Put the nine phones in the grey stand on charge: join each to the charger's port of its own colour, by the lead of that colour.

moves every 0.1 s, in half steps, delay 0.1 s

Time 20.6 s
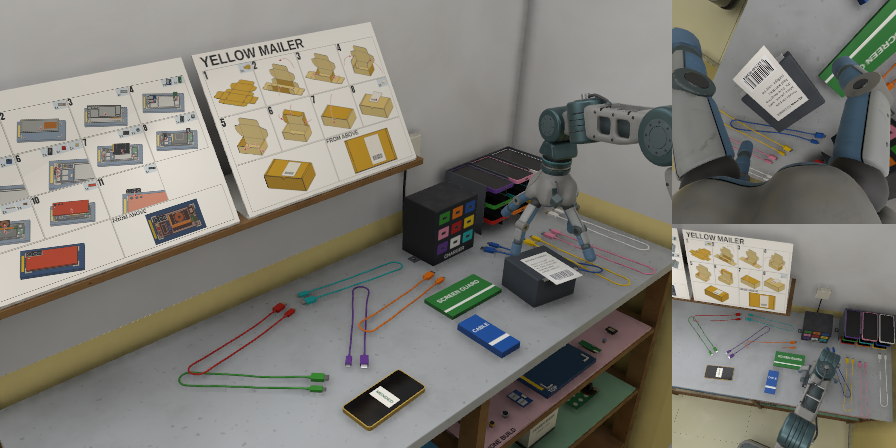C528 R612678567500600500447500585160t500381643i587500658m500619642r413500658e637594502

R506502492500476500500i489500499m500467512
R509502486497464500500t500521504i489500499m500479504r510500499
R510502484497454500500t500514501i489500500m500486501r510500500
R510502484497450500500t500512500i488500500m500487500r510500499
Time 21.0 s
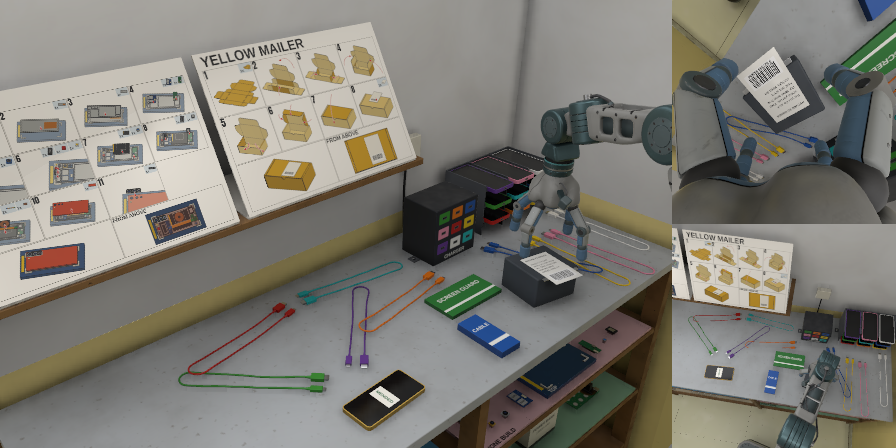C528 R614679565500600499434501575147t500417657i576500657m500583657r424500658e639593501

R511502482497450500500t500512500i487500500m500488500r511500500
R514502482497450500500t500512500i488500500m500488500r511500500
R512502484499450499500t500512500i488500500m500488500r512500500
R511502482499450499500t500512500i488500500m500488500r512500500
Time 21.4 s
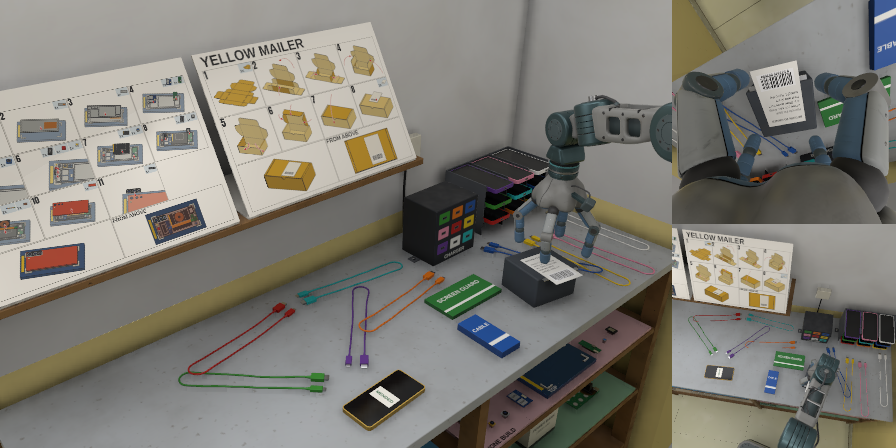C528 R616679562501600498411502545117t500432657i562500657m500569657r436500658e641592499

R511504482499450499500t500512500i488500500m500488500r512500500
R511502482497448500500t500512500i488500500m500488500r512500500
R511502482496448498500t500512500i488500500m500488500r512500500
R511502482497450497500t500512500i488500500m500488500r512500500
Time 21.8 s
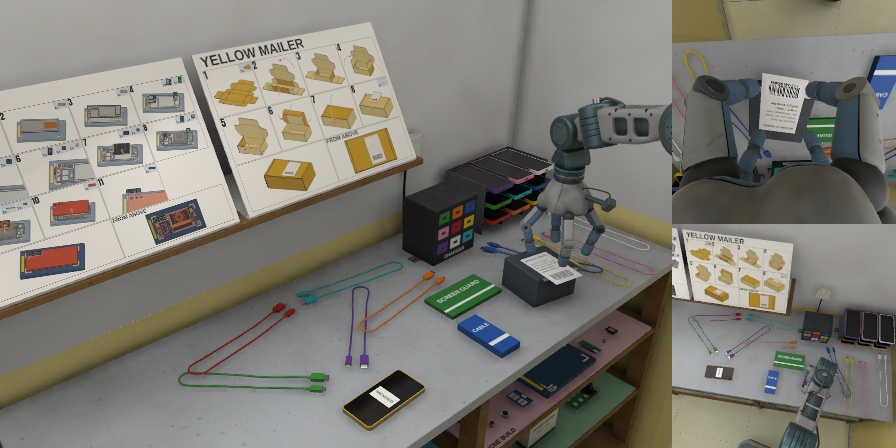C528 R618680558502600497400503509089t500447658i549500658m500555657r450500658e643590497

R511502482499450499500t500512500i488500500m500488500r513500500
R510502481499450499500t500512500i488500500m500488500r513500500
R511502482500450497500t500512500i488500500m500488500r513500500
R511502482500450497500t500512500i495500500m500488500r506500500
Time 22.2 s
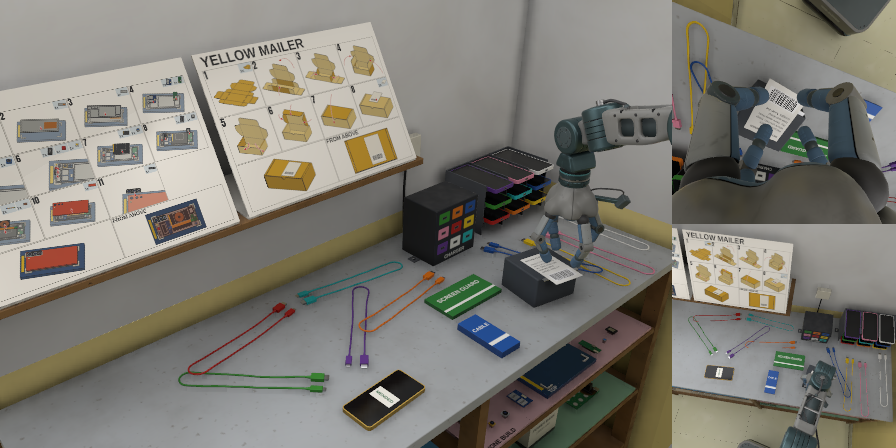C528 R621680554505600497404504471060t500462658i535500658m500541658r464500658e645588495

R510502481499450499500t500505500i495500500m500488500r506500500
R510502481499450499500t500505500i497500500m500495500r504500500
R511502482500448497500m500495500
R513502481500448497500t500507497i491500496m500492496r509500496
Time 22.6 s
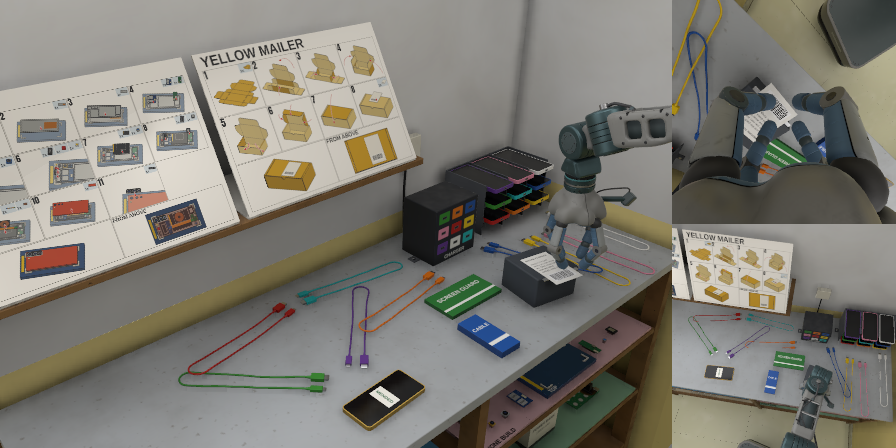C528 R623681550507600499422505438038t500472658i527500658m500529658r472500658e647586492

R511502482500450497500t500501500i499500500m500497500r501500500
R510504481500450497500
R510502484500450497500
R511502482500450497500
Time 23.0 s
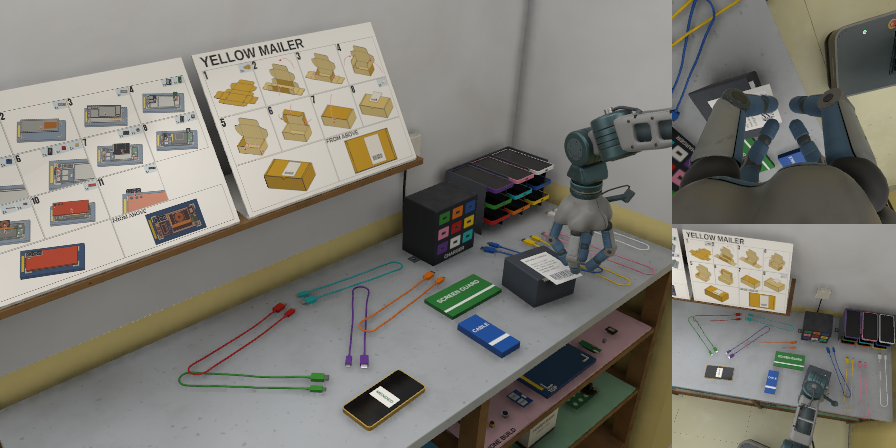C528 R625681546509600503450506413030t500475657i524500657m500525657r476500657e650584488

R511502482500450497500r499500500
R513502481501448499500
R511502482501448499500
R513502481501450499500
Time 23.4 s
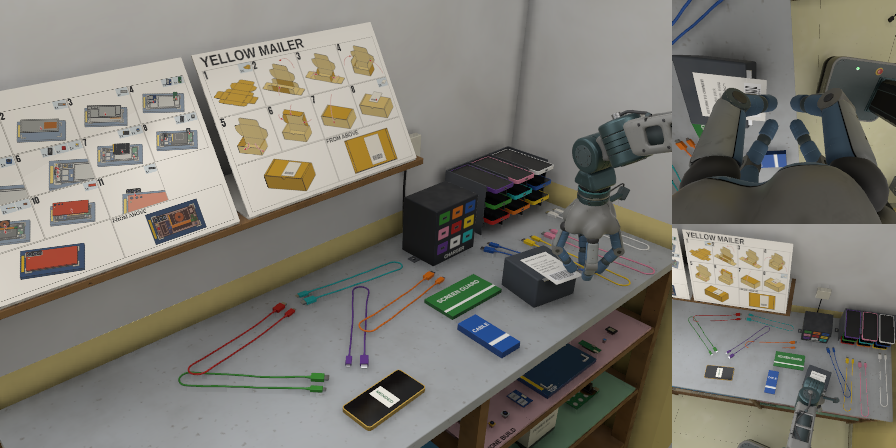C528 R628682543509599506486508401032t500475658i525500657m500526658r475500658e653582484

R511502482501454499500
R509502486500462500500
R505502490500474500500
R503502495500486500500
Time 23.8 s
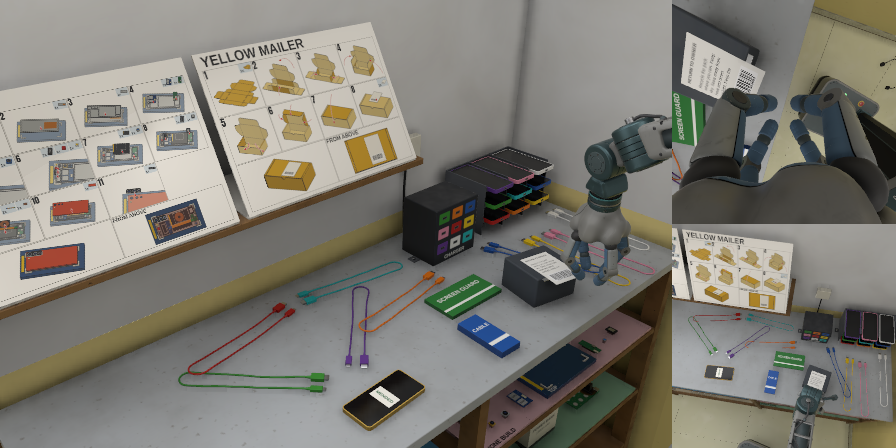C528 R630682539507599510520509402032t500475658i525500657m500526658r474500657e657580480

R500500497500492500500
hold
hold
hold
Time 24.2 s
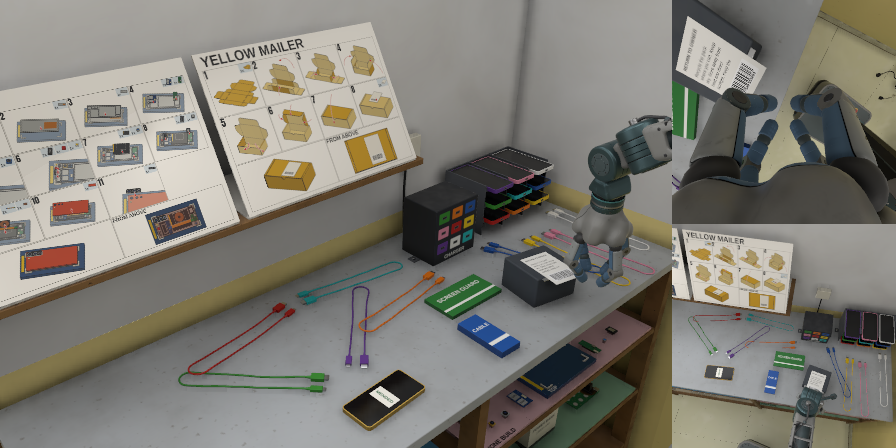C528 R630683538506599511527509404032t500475658i525500657m500526658r474500657e658580479

B500500504
B500500512
B500500522
B500500531
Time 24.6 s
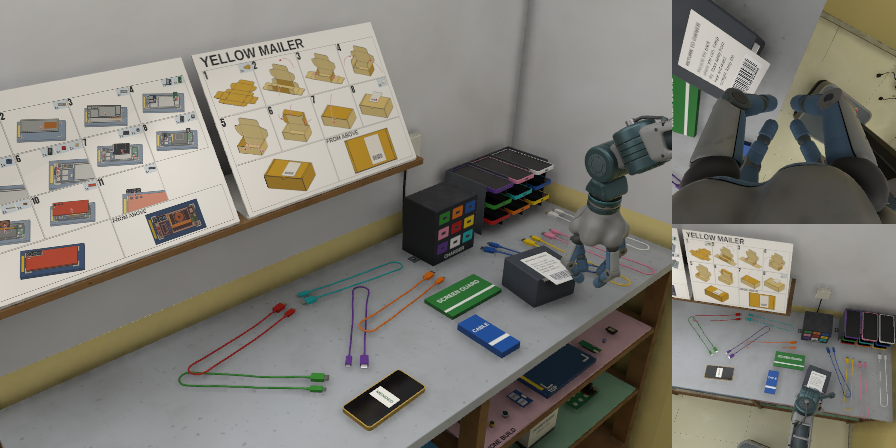C528 R627683537506599511529508405032t500475658i525500657m500526658r474500657e657580479

B500500539
B500500546
R499500499 B500500552
B500500558
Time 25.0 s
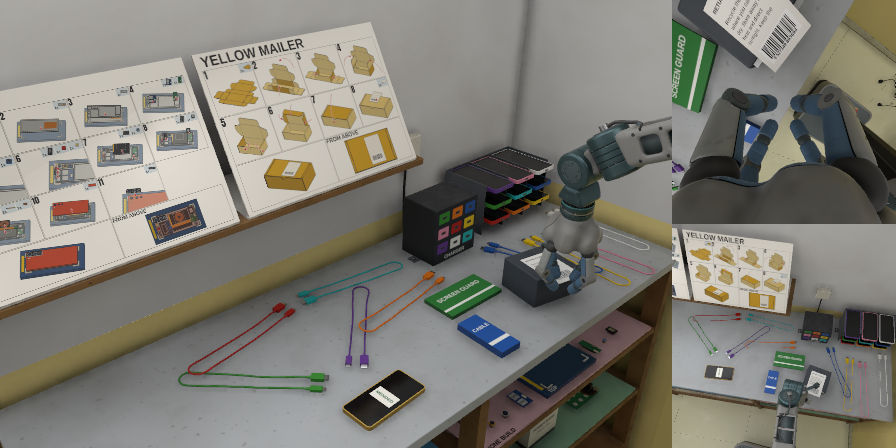C528 R610683531504599511541508409032t500475658i525500657m500526658r474500657e649580477

B500500564
R499498499 B500500570
B500500574
R499500499500498500500 B500500576
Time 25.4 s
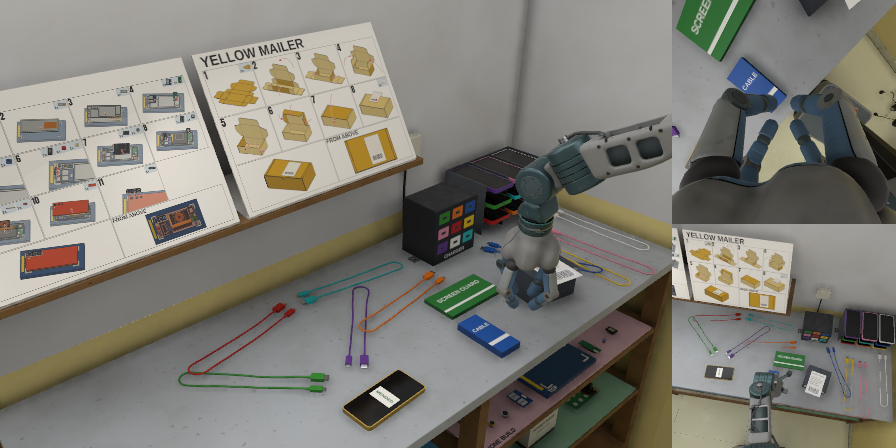C528 R586682516502599512559508420032t500475658i525500657m500526658r474500657e635580471

B500500578
B500500580
B500500580
B500500579
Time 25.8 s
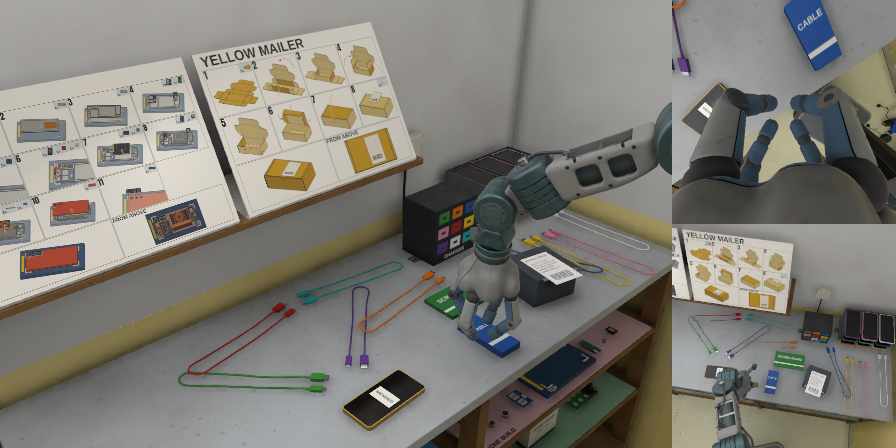C528 R559682488499599512579508440032t500475658i525500657m500526658r474500657e616580457

B500500577
B500500575
B500500571
B500500567
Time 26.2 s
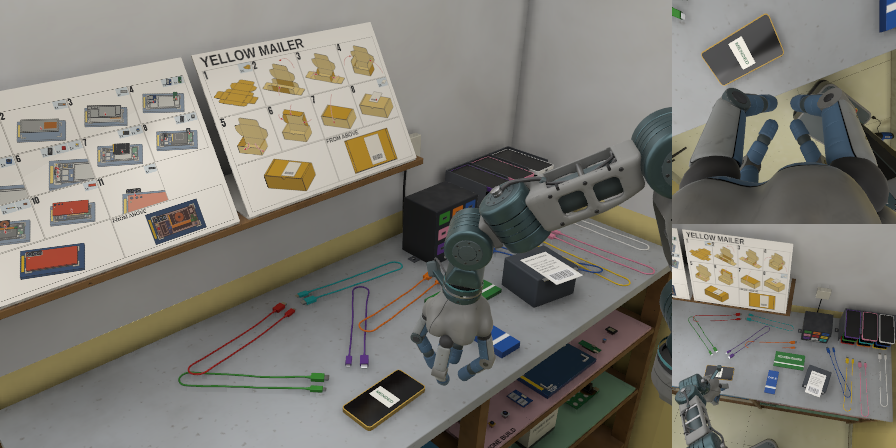C528 R544682463496599511590508457032t500475658i525500657m500526658r474500657e608580447

B500500561
B500500555
R500500503 B500500548
B500500541
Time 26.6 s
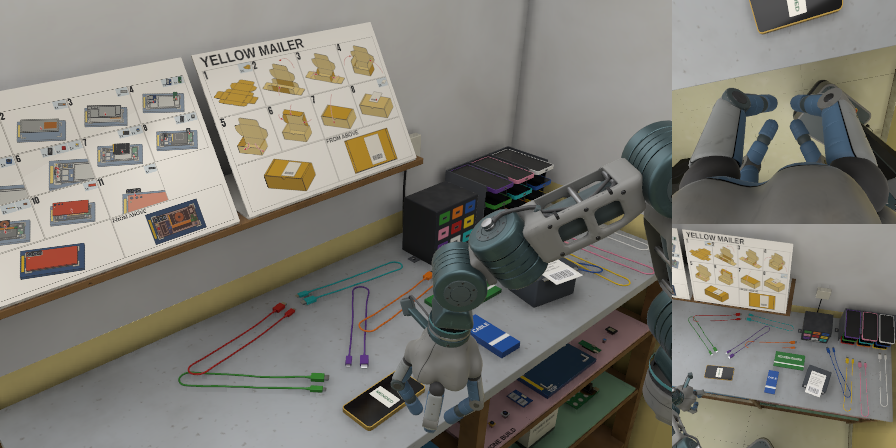C528 R535682439494599510596508475032t500475658i525500657m500526658r474500657e601580434

B500500533
B500500524
B500500516
R500500503500502500500
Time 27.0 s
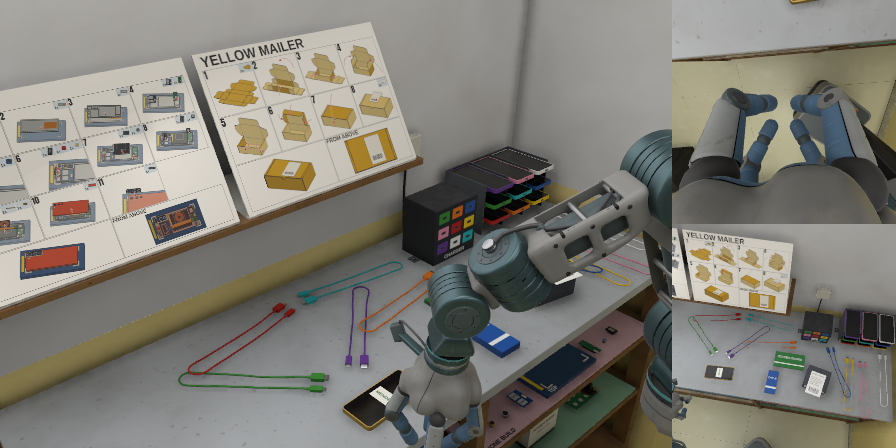C528 R532683426493599510598508484032t500475658i525500657m500526658r474500657e598580426

B503500497
B510500484
B519500470
R499502501 B527499457
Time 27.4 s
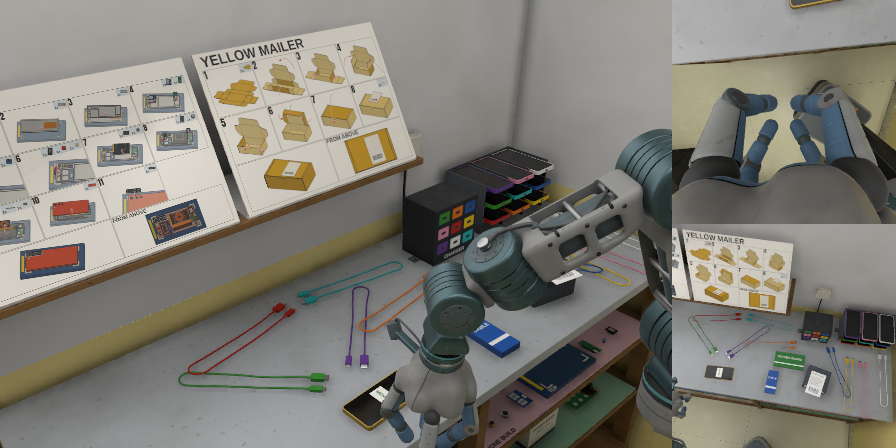C528 R530682429493599510598509481032t500475658i525500657m500526658r474500657e596580426

R500500503 B533498446
B539498438
R500500503 B544497434
B547497430
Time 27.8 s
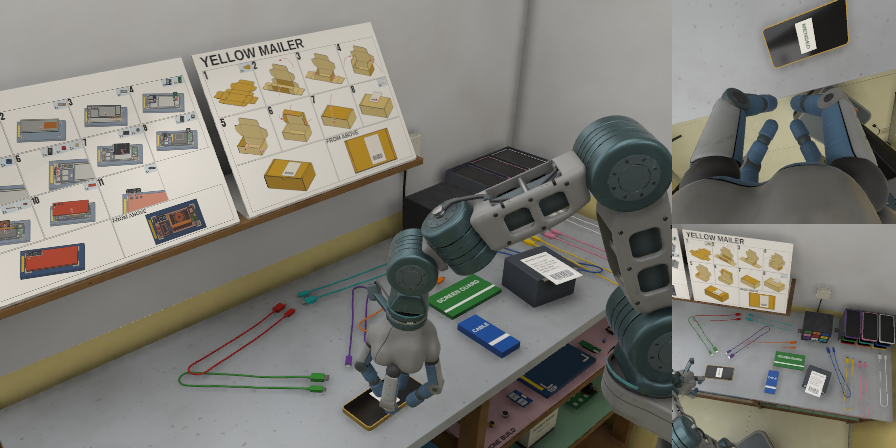C528 R521682454495599511593509464032t500475658i525500657m500526658r474500657e587580439

B547497428
R501500501 B546497430
B544497433
B540498440
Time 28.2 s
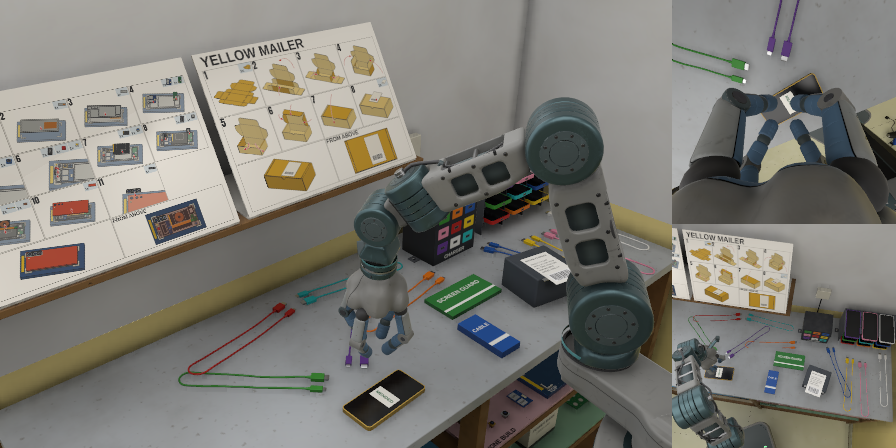C528 R515682489498599512583508444032t500475658i525500657m500526658r474500657e575580458

B534498450
B526499460
R500498497 B519499472
B511499485
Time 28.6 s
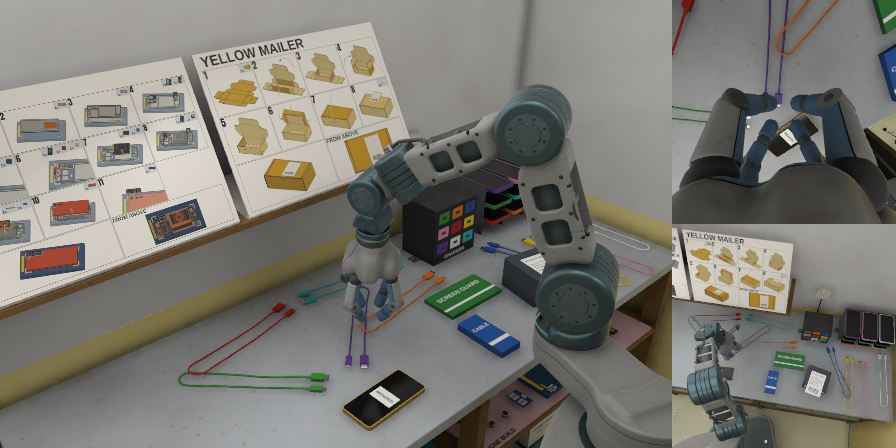C528 R515683511500599512573508433032t500475658i525500657m500526658r474500657e570580474

hold
R500498497
hold
hold
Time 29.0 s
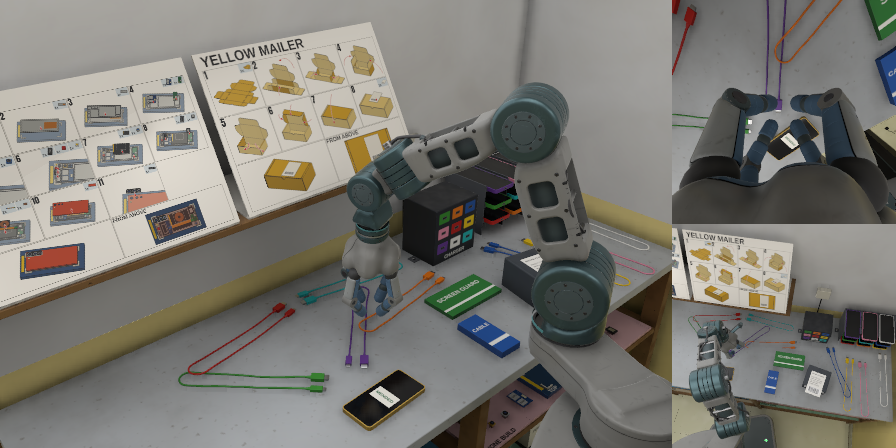C528 R515682513500599512572508432032t500475658i525500657m500526658r474500657e569580477

hold
hold
R496530493500498500500 B500500500
R495558486
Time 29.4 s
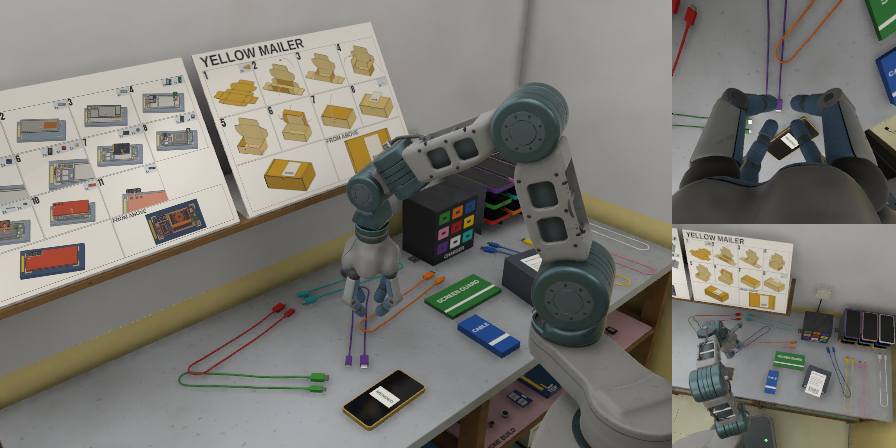C528 R514683513500599512572509432032t500475658i525500657m500526658r474500657e569580477

R494566484500498500500
R495554486501498501500
R496536490
R498520494500498500500
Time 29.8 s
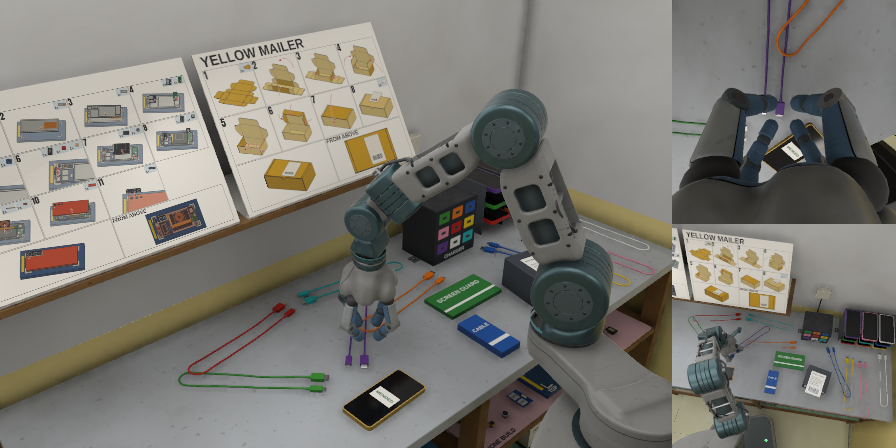C528 R513696510499599512574509433032t500475658i525500657m500526658r474500657e562583478

R500510497
hold
hold
hold
hold
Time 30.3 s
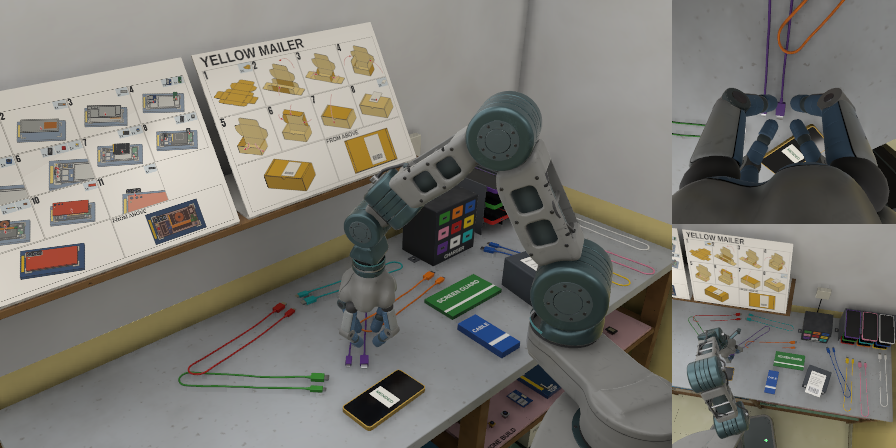C528 R513697510500599512574508433032t500475658i525500657m500526658r474500657e561584479

hold
R500500500500502500500
R499500501500504500500
R497500503500510503500
R497498503500516503500
R497498503500520503500
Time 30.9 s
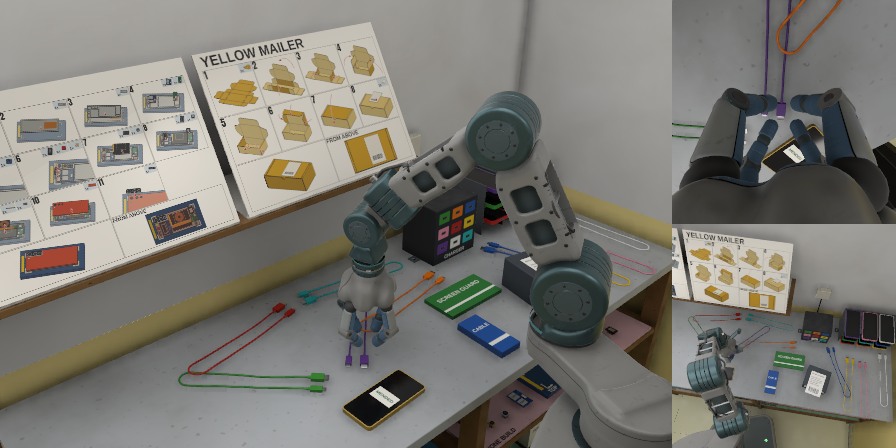C528 R513697510499599512572509431032t500475658i525500657m500526658r474500657e561584479

R493500504500524503500
R491500505500530503500
R491500505500536506500
R491498505500542506500
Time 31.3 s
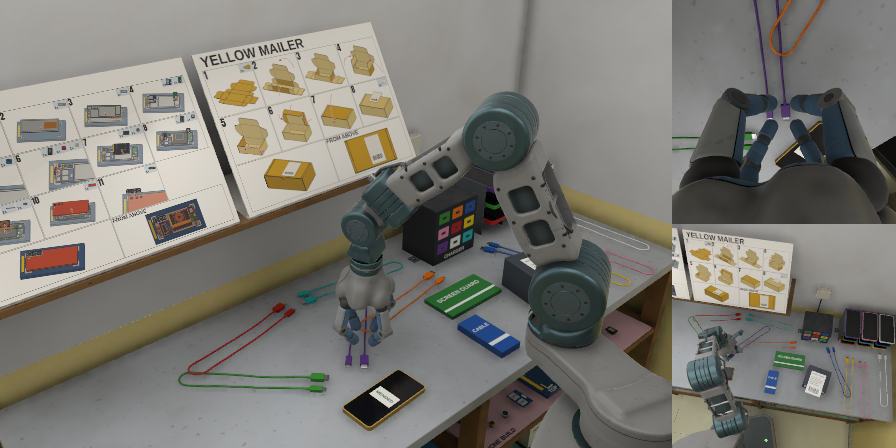C528 R512697511500599512558510419032t500475658i525500657m500526658r474500657e559584479

R491498505500546506500e483498496
R488500505500550506500
R487500506500554506500
R488498508500560506500
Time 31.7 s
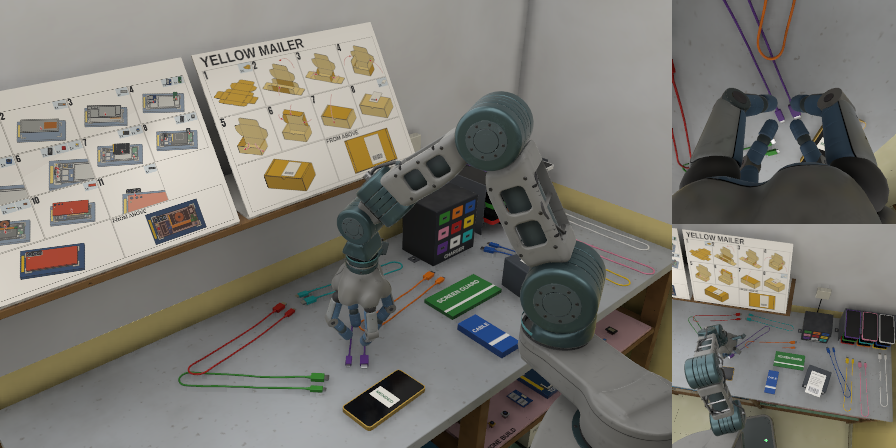C528 R509697512499599512527512404032t500475658i525500657m500526658r474500657e557584478

R488498508499564508500
R486500505499566508500e482500492
R487500506499570508500e478500490
R487498506499576508500
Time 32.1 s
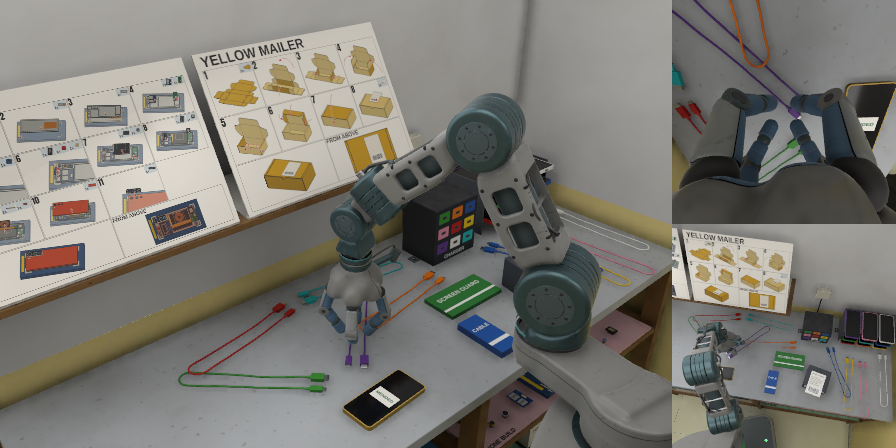C528 R507697513499599512480511403032t500475658i525500657m500526658r474500657e553584478

R488498505499578508500
R488498505499580508500
R488500505501584510500e481502490
R488498505499588511500e481500487
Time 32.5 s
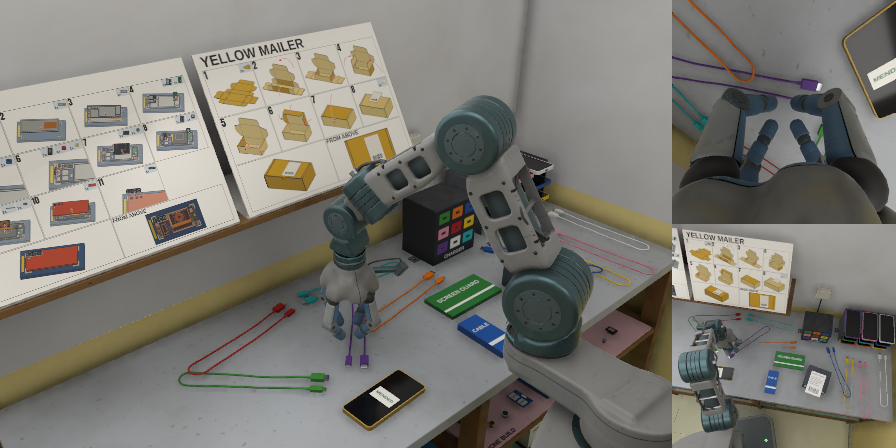C528 R504697515500599511430508429032t500475658i525500657m500526658r474500657e550585477

R490498504499590511500e481500487
R491498502499590511500e484502488
R491498502499592511500e484502488
R493498501499594511500e485502486
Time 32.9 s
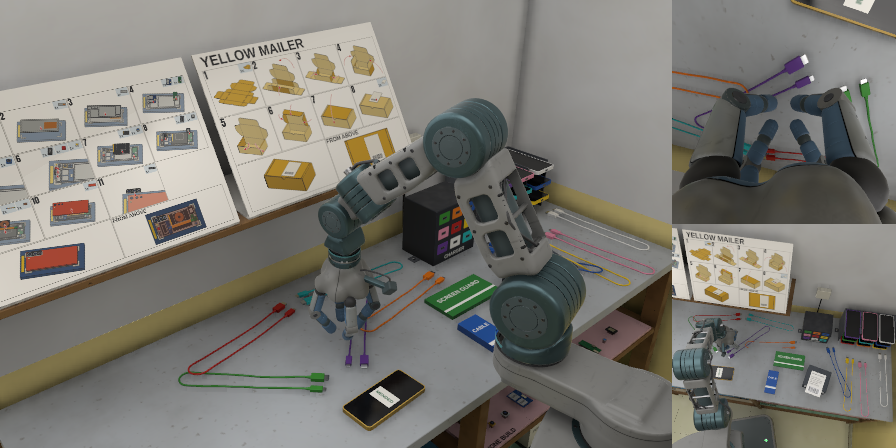C528 R502696515499599512401501487032t500475658i525500657m500526658r474500657e546585474

R494498500499594511500
R494498500499594511500
R497498500499596511500e487502485
R499500499499596511500
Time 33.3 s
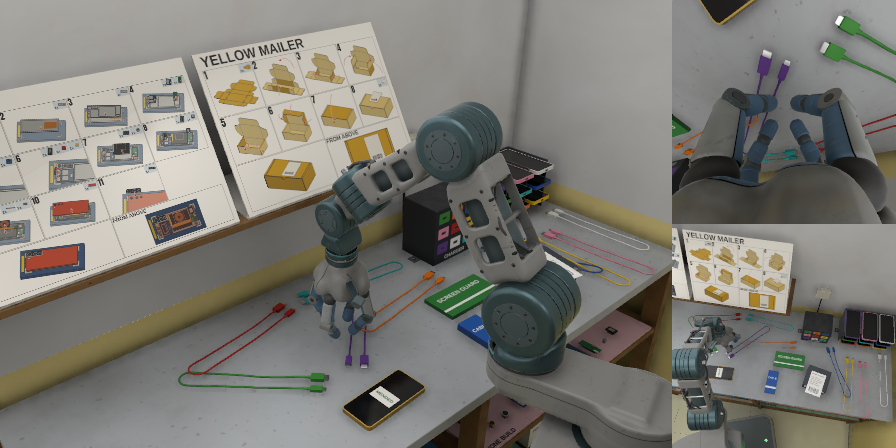C528 R500696516499599512416493554032t500475658i525500657m500526658r474500657e543585472

R500498497499594511500
R501498499499594511500e491504481
R503498497499594511500
R505498493499594511500
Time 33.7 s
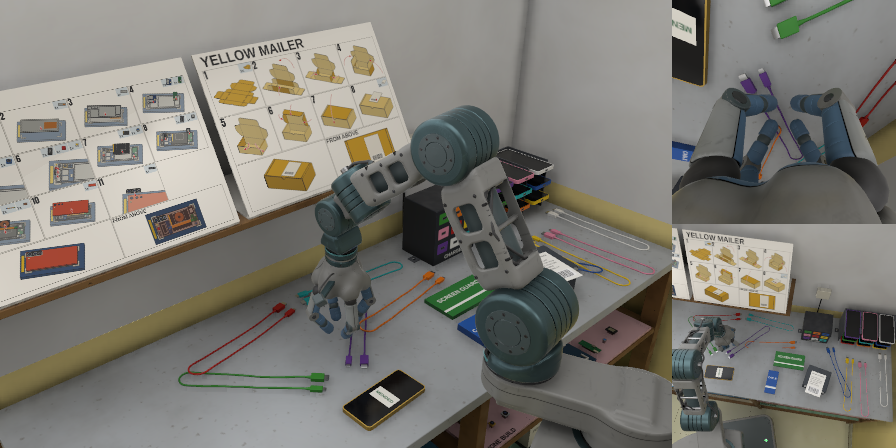C528 R501696515499599511480489597032t500475658i525500657m500526658r474500657e541586467

R507498496499592511500e494502481
R509498498498590510500e493504480
R507498493499586508500e497504481
R509500495499584508500e500502482
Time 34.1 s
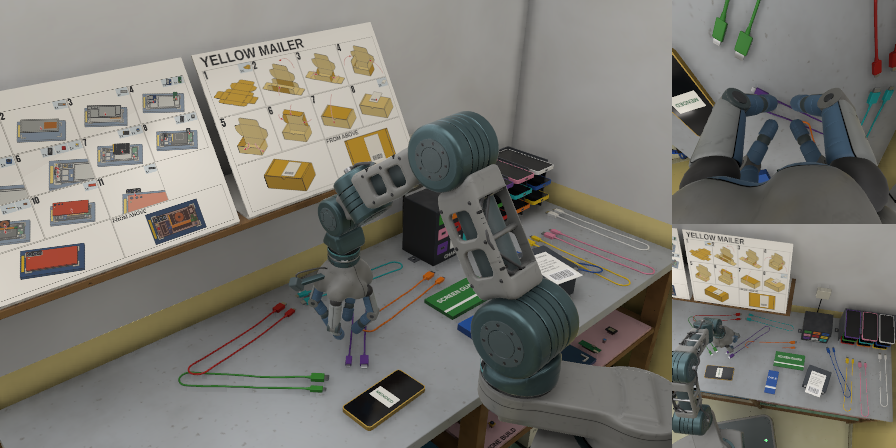C528 R502695514499599511539490592032t500475658i525500657m500526658r474500657e540586464

R510498496501582510500e501502483
R510498494501580510500e501500483
R513498494499576508500e501502483
R513498494499572508500e502502485
